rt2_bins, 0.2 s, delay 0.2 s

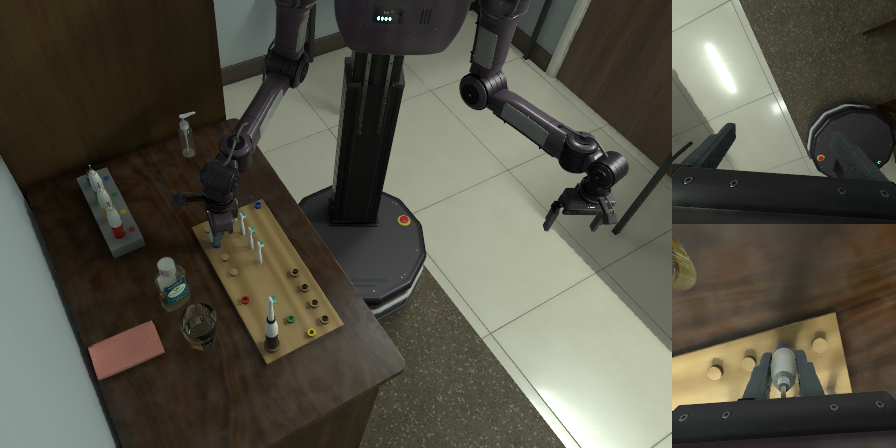R 369 -415 45, 4 -14 -99, -95 -31 1, 26. L 375 457 106, 0 0 -100, 0 -100 0, 110. Base. Camera 1217 -239 1256, -59 8 -80, 4 100 7

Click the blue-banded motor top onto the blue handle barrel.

0 122 121 150 128 128 128 223 128 128 128 128 128 128 0 128 128 128
